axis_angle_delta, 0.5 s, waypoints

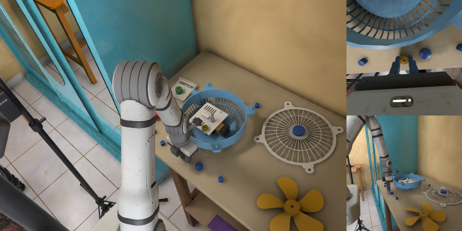R 395 192 24, 0 0 -100, 0 -100 0, 22. Camera 20 -334 1095, 36 51 -78, 68 -72 -16

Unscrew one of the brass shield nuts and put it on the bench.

position: 0.0 0.0 -1.1; rotation: 0.56 -0.49 0.67 0.2; gripper: 0.0
